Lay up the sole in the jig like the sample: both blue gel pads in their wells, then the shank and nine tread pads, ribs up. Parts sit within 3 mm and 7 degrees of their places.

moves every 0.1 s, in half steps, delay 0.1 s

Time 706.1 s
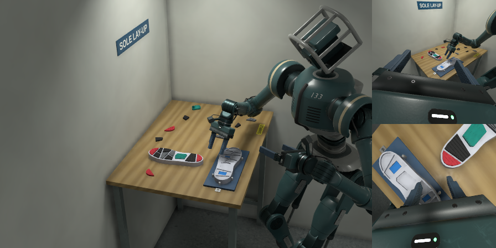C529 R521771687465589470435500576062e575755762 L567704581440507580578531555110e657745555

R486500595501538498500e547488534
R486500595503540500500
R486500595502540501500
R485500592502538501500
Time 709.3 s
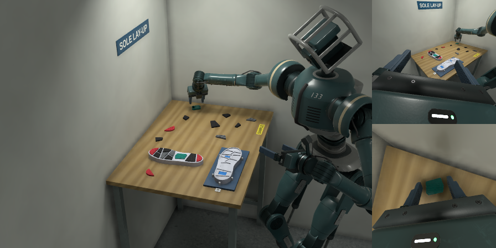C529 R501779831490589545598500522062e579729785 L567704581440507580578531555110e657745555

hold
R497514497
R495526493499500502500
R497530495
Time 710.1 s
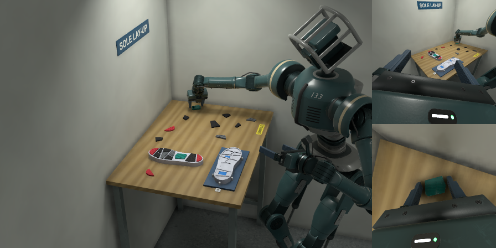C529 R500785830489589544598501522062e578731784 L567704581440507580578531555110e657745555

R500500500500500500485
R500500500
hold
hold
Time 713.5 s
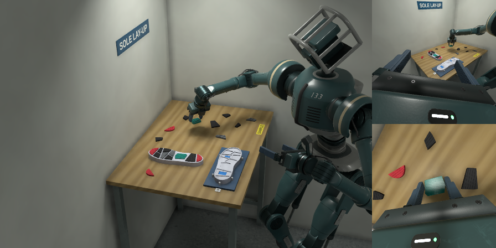C529 R499773764478589541588500547052e574725784 L567704581440507580578531555110e657745555

R517496392498476499500e464508478
R519496390500476500500e465524470
R522498390500476500500e461524465
R524496390500474500500e457518464
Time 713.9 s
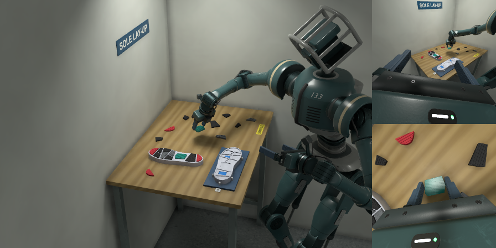C529 R503772741471589536579500562052e566725780 L567704581440507580578531555110e657745555

R527498393498474499500e455516460
R529498394498472499500e454514456
R530500395498472499500e453512450
R533500392498472499500e451510443
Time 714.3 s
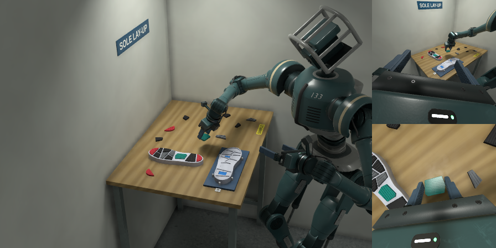C529 R509771718465589530566500575052e557729771 L567704581440507580578531555110e657745555

R535500393500472500500e449506439
R537500393500470500500e447502432
R538500396500470500500e448498431
R538502399498470499500e451490428
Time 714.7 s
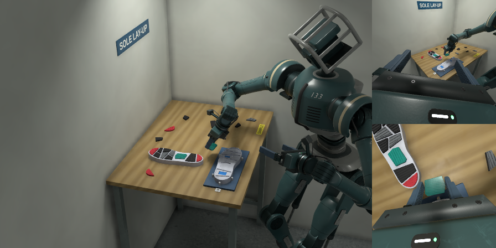C529 R517771696459589522548500587052e546731758 L567704581440507580578531555110e657745555

R538502402498470499500e454484425
R536504413498472499500e461480425
R533504426500476500500e466478435
R525508442500482500500e475480445
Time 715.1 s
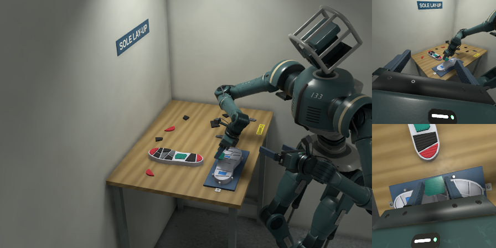C529 R525772675456589513529500596052e536728742 L567704581440507580578531555110e657745555

R518508457500486500500e482482459
R509506476e490488481
hold
hold
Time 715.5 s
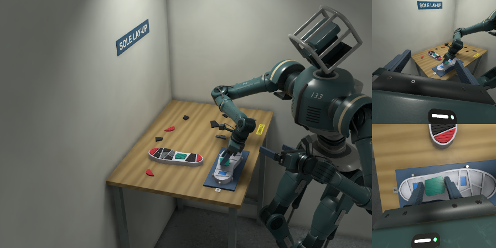C529 R530773666454589509518500598052e532724733 L567704581440507580578531555110e657745555

hold
R504508498498500499500
R507514495496500499500e499498504
R505516497496500499500e497492500
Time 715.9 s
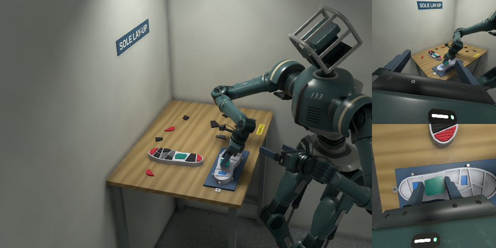C529 R530774666455589508519501598052e532725733 L567704581440507580578531555110e657745555

R501514498e496490499
R500512500e497494500
R500510500
hold
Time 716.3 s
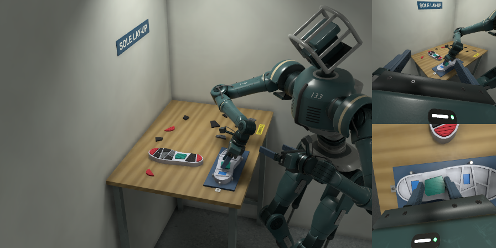C529 R531777665455589506519502598052e532723733 L567704581440507580578531555110e657745555

hold
hold
R500500500500500500510
R500500500500500500505
hold
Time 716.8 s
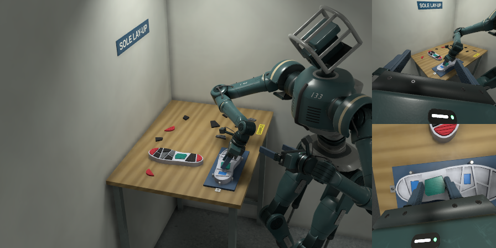C529 R531777665455589506519502598055e532723733 L567704581440507580578531555110e657745555

hold
R499488504
R495470509500498500500
R484460526498492499482
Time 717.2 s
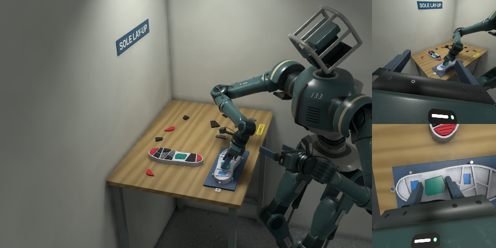C529 R531777666455589506519502598057e532723734 L567704581440507580578531555110e657745555

R468466551500486497500
R455476572501482496500
R446484583501480496500
R445488587500478494500
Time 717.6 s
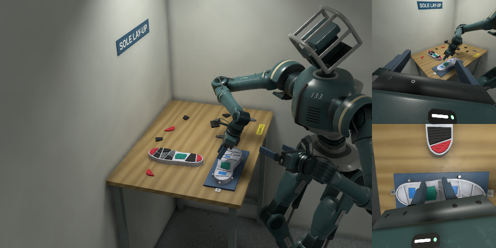C529 R525770675456590502510502600039e534716747 L567704581440507580578531555110e657745555

R447492588500476494500
R445496587500476497500
R444498589500476497500
R444500589501476496500
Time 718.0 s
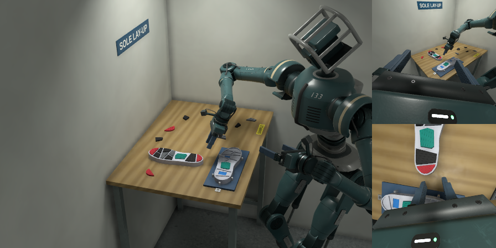C529 R513768693459591495493502600039e546708770 L567704581440507580578531555110e657745555

R443502590501476496500
R444504589501476496500
R445504590503476497500
R447506588501476498500
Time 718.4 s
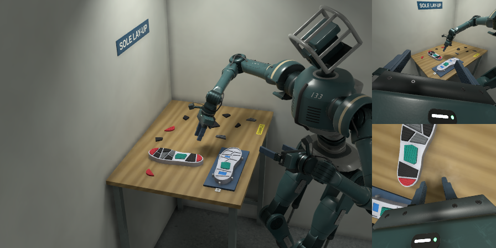C529 R500768712463592489476502597039e558702781 L567704581440507580578531555110e657745555

R447506588501476498500
R445508590503476497500
R445510587503476497500
R445512587503476497500
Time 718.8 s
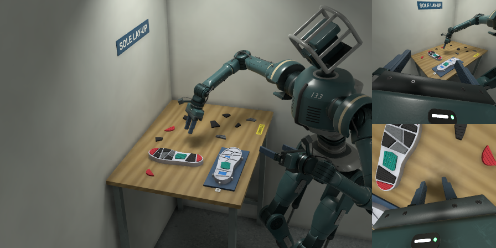C529 R488769730467593484460501592039e563699785 L567704581440507580578531555110e657745555

R445512587503476497500
R447516586503476497500
R449518583501476498500
R454520576501478498500
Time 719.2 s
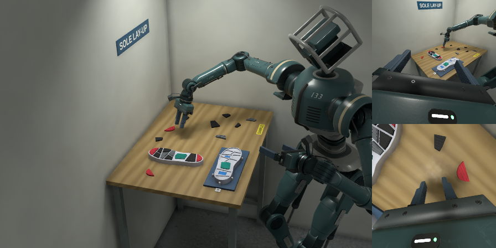C529 R476772749472594480445501584039e561701783 L567704581440507580578531555110e657745555

R459522568503482500500e461512472
R468526551503486500500e465512470
R476524535503490500500
R490524521503494500500
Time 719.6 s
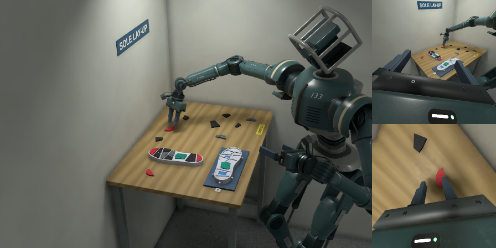C529 R467777762475594478435501576039e553704777 L567704581440507580578531555110e657745555

hold
R500502503
hold
hold
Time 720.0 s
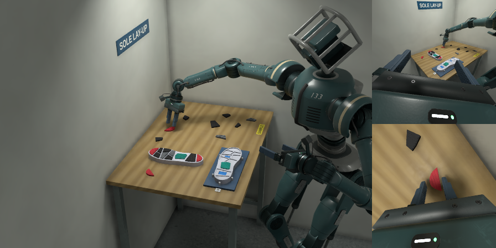C529 R466780765476595478433500574039e551706775 L567704581440507580578531555110e657745555

R497512500
R497524497
R497528497
R498522499
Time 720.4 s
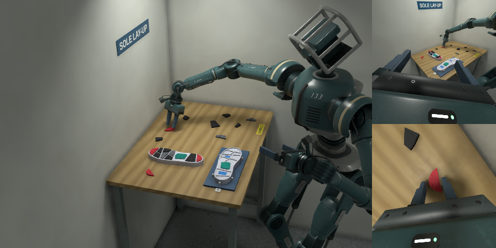C529 R466783765476595478433500574039e550707774 L567704581440507580578531555110e657745555

R498514499
hold
R500500500
R500498500498502499485
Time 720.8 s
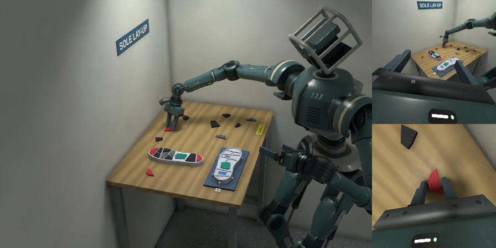C529 R465786765476595478433500574039e549708773 L567704581440507580578531555110e657745555

hold
R500500500499500502500
hold
hold
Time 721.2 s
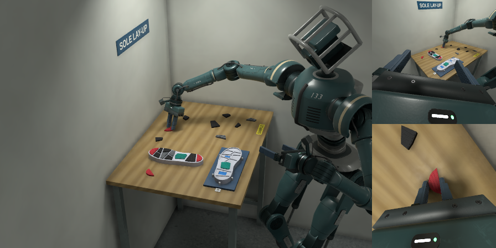C529 R465785765476594477433500574027e549708773 L567704581440507580578531555110e657745555

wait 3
R500500500
R500490500
R500478500
R500472500
R498474499
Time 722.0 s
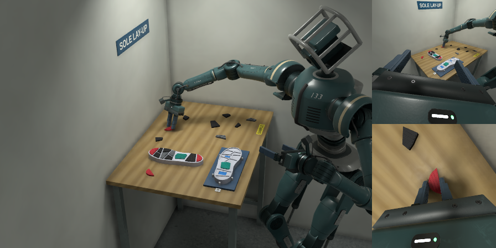C529 R466783765476594478433500574027e550707774 L567704581440507580578531555110e657745555

R498486499
R500494500
hold
hold
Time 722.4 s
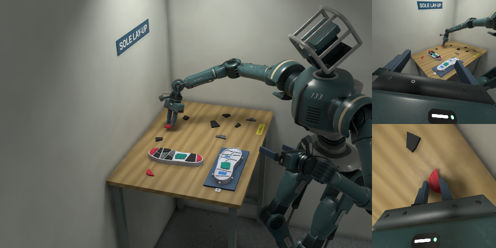C529 R466780765476594478433500574027e551706775 L567704581440507580578531555110e657745555

R512494489500492500500
R525488477500482500500
R538484467500472500500
R546486460498468499500
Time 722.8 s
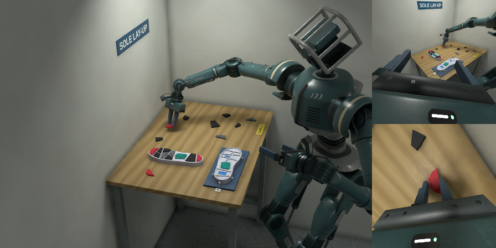C529 R468779762477594476429500570027e553705777 L567704581440507580578531555110e657745555

R553490453498464499500
R557492451500460497500
R557492451500460497500
R555490453498460499500
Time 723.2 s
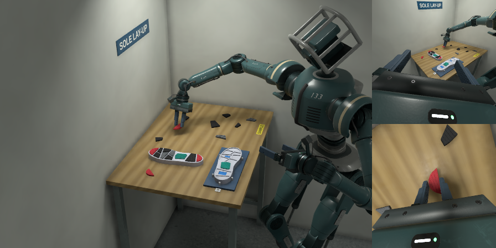C529 R479776753484594471413500549027e558702781 L567704581440507580578531555110e657745555

R555492453498460499500
R555492453500460500500
R555494453500460500500
R555494453498462499500
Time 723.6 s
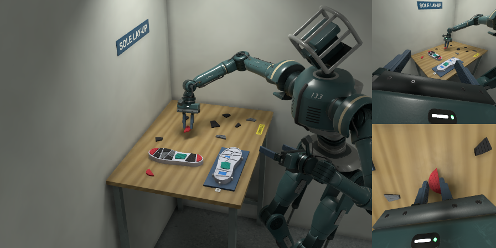C529 R491774743493595468403500522027e563700784 L567704581440507580578531555110e657745555

R555496453498462499500
R555496453498460499500
R555494453498460499500
R555494453500462500500
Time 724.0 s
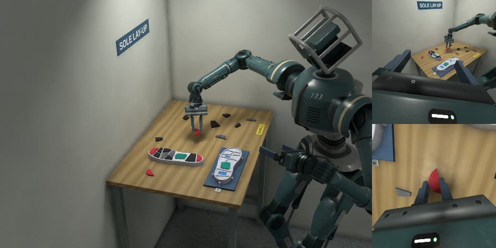C529 R503773733502595467400500494027e565699785 L567704581440507580578531555110e657745555

R557496454500462500500
R557496454498460499500
R554496454498460499500
R554496454498460499500
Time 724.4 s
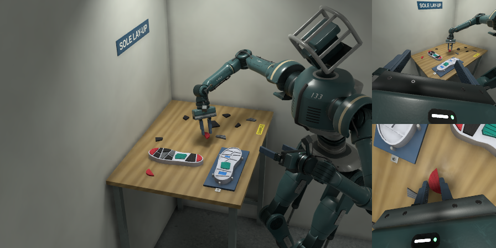C529 R515772724511595469406500466027e565699786 L567704581440507580578531555110e657745555

R557498454500460500500
R556498455500462500500
R556498455500462500500
R554498454498460499500
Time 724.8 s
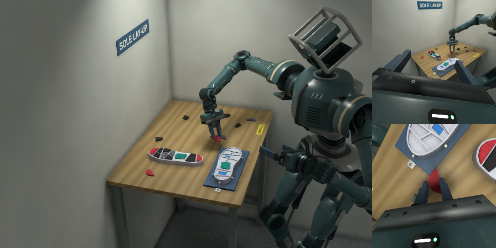C529 R527772714519595474420500440027e563700784 L567704581440507580578531555110e657745555

R553500456500460497500
R552502457501462498500
R548502462500466500500e471508478
R540504468498472499500
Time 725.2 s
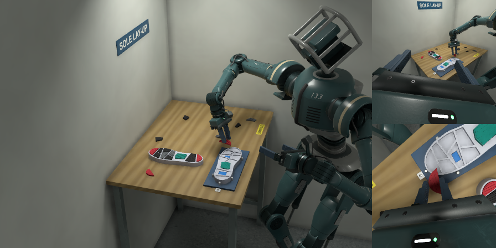C529 R538772705526595481440501420027e558703781 L567704581440507580578531555110e657745555

R530506473498478499500
R524510481500484500500
R513506490
R505502497500498500500
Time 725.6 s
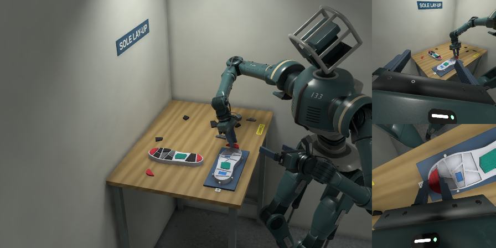C529 R545773699529595485455500411027e553704777 L567704581440507580578531555110e657745555

hold
hold
R498508499499500502500
R500516497
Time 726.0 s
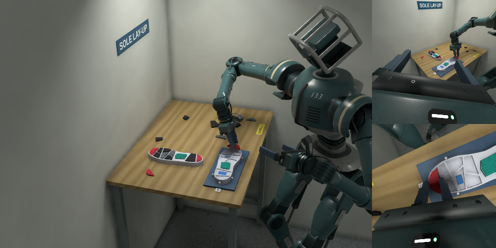C529 R546773699529595486456500410027e553705777 L567704581440507580578531555110e657745555

R501518498499500502500
R501516498
R500512500
R500510500
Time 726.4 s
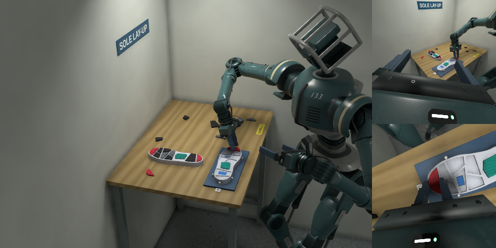C529 R546777699529595485456499410027e553706776 L567704581440507580578531555110e657745555

hold
hold
R500504500500500500510
R500504500500500500505
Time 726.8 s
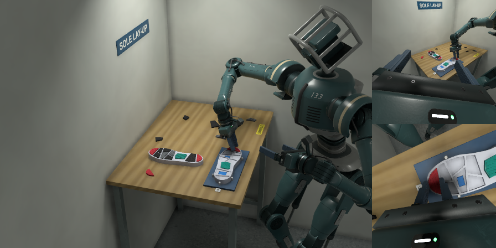C529 R546778699528595485456499410028e553706776 L567704581440507580578531555110e657745555

R499498502
R493482502500504500500
R486468504500510500511
R470472511498522499500
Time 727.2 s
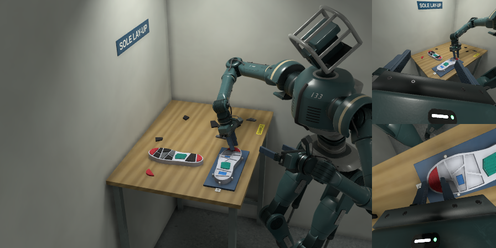C529 R545776699528595484454499411032e553706777 L567704581440507580578531555110e657745555

R455484517500530497500
R446494520500536497500
R444498521498538499500
R442500522498540499500
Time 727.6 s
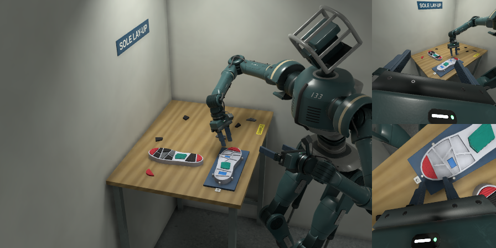C529 R536773702526594478436499423043e556703779 L567704581440507580578531555110e657745555

R441500524498540499500
R442500522498540499500
R442500522498540499500
R441502524498540499500
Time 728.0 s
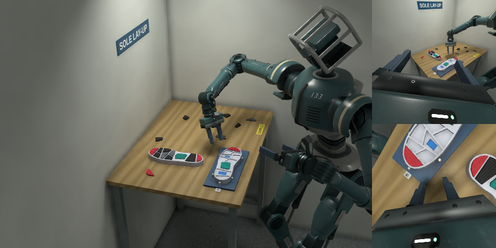C529 R523772707519593470416499445043e558702781 L567704581440507580578531555110e657745555

R441502524498538499500
R442502522499538502500
R442502522499538502500
R443502525497540500500
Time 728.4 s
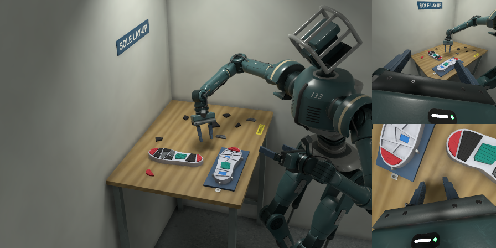C529 R511773711510593464404499471043e558702781 L567704581440507580578531555110e657745555

R441502524497540500500
R443504525499538502500
R443504525500538500500
R443504525497540500500
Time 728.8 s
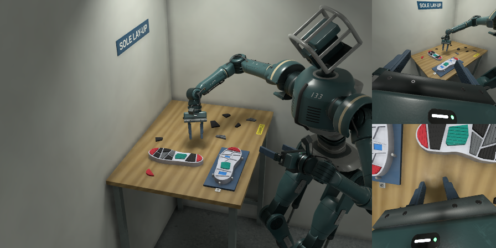C529 R498773717500592461400500500043e558702781 L567704581440507580578531555110e657745555

R441502524497540500500
R441504524499538502500
R441504524499538502500
R443504525499538502500
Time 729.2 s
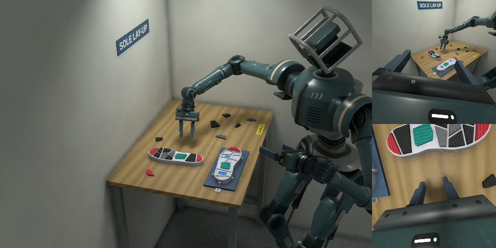C529 R486774722489591461404500528043e556704779 L567704581440507580578531555110e657745555

R444504526499540502500
R441504526499540502500e485500487
R441504526500540503500
R441504526499540504500
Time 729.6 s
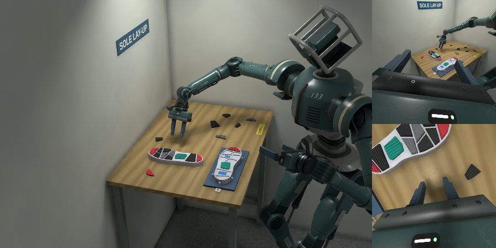C529 R474775727477591464416501554043e553705777 L567704581440507580578531555110e657745555

R444508526499538502500
R444508526499538502500
R443506528500540503500
R443506528499540504500
